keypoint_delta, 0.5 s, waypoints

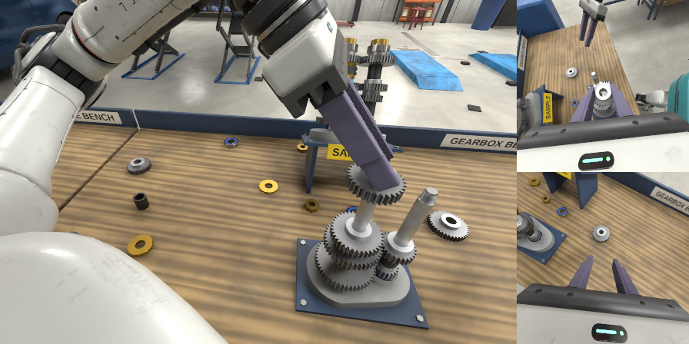R 471 310 202, -14 83 54, 97 0 25, 47. L 137 173 219, 62 76 -17, -26 0 -97, 37. Base. Head 40 40. Camera 455, 0 65 76, 100 0 0

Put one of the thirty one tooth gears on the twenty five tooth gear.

R500500500500500500500500500 L576502495517500554492499483 B500500500
